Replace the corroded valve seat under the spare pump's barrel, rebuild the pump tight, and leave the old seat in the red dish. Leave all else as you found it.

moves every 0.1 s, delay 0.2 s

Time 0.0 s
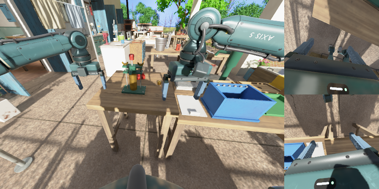C536 R537557315500600500400500497110e605515287 L438569349500600499600500505110e398523286 E498536

hold
R500498500 L500498500
R500494500e500494500 L500493500e500494500
R500487500e500487500 L500487500e500487500
R500481500e500481500 L500482500e500481500
R500477500e500478500 L500477500e500478500
R500474500e500477500 L500474500e501477500
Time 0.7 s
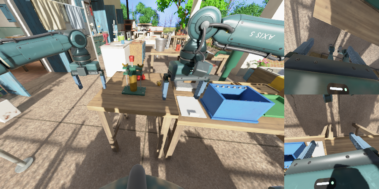C536 R537557315500600500400500497110e605516287 L438569349500600499600500505110e399524286 E498536

R500475500e499478500 L500475500e501478500
R500480500e500480500 L500480500e500480500
R500482500e500480500 L500481500e500480500
R500481500e500480500 L500481500e500480500
R500479500e500480500 L500480500e500480500
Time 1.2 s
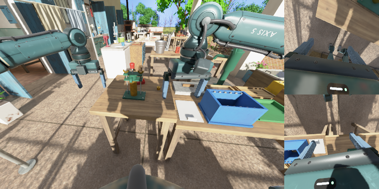C536 R537555315500600500400500497110e604516287 L438567349500600499600500504110e399524286 E498536

R500479500e500480500 L500479500e500480500
R500481500e500480500 L500480500e500480500
R500482500e500481500 L500481500e500481500
R500482500e500481500 L500482500e500481500
R500481500e500481500 L500481500e500481500
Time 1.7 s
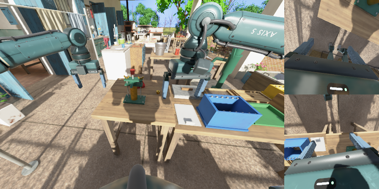C536 R537555315500600500400500497110e604515287 L438567349500600499600500505110e399524286 E498536

R500481500e500481500 L500481500e500481500
R500482500e500482500 L500482500e500481500
R500485500e501483500 L500485500e499483500
R500490500e501486501 L500491500e499487500
L500497500
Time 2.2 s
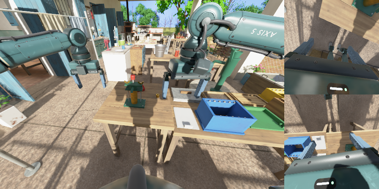C536 R537556315500600501400500497110e604515287 L438567349500600499600500505110e399523286 E498536

hold
hold
R500499500
hold
B501500502
B508499510
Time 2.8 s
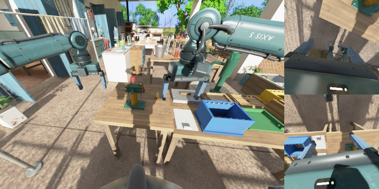C536 R537557315500600500400500497110e605515287 L438569349500600499600500505110e398523286 E498536

B520498525
B533498540
B543498553
B550498562
B555498569
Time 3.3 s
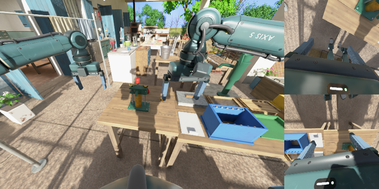C536 R537557315500600501400500497110e604515287 L438569349500600499600500505110e398523287 E498536

B556498570
B555498569
B550498563
B543498555
B534498543
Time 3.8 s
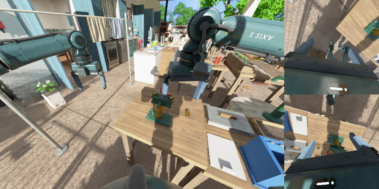C536 R537557315500600500400500497110e605515287 L438569349500600499600500505110e398523286 E498536

B522499529
B510500513
hold
hold
hold
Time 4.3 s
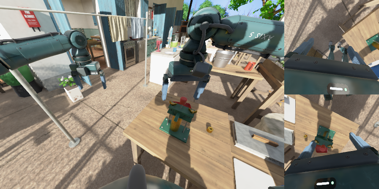C537 R537557315500600500400500497110e605515286 L438569349501600499600499505110e399523286 E498536

hold
hold
hold
E499500
E486503
E458509
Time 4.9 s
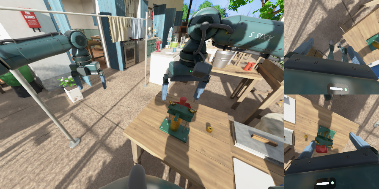C536 R537557315500600500400500497110e605515287 L438569349500600499600500505110e398523286 E498536

E425516
E401522
E395523
E412519
E444512
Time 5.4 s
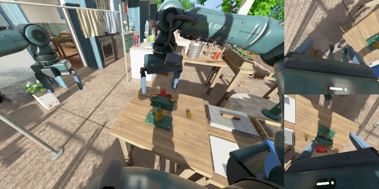C540 R512556322500600500404500471110e585514312 L408568329501600499595500530110e386522258 E483539

hold
hold
hold
hold
hold
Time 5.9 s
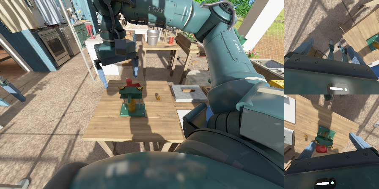C543 R482554321500600500418500443110e554512334 L381566296501600499582500558110e381520222 E465543

hold
R500501504500510500460
R500501508500521500460
R500501510500527500460
R500500510500529500460
R500500509500530500468
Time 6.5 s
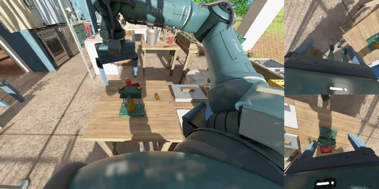C543 R481554323500600500408500461097e554512334 L380566296501600499581500558110e381520221 E465543

R500500509500530500500e502494497
R500500509500530500500
R500499509500530500500
R500500509500530500500
R500501508501530500500
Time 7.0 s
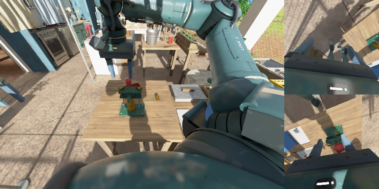C543 R481554328500600500401500516060e555510333 L380566296501600499581500558110e381520221 E465543

R500501508501530500500
R499501508500530500500e501495498
R500502508500529500500e501494497
R500502508500530500500
R500502508500530500500
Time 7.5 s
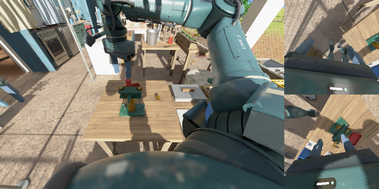C543 R481555333500600500426500567060e556509332 L380566296501600499581500558110e381520221 E465543

R500502507500530500500
R500503507500530500500
R500503507500530500500
R500503507500529500500e500495498
R500503507500530500500
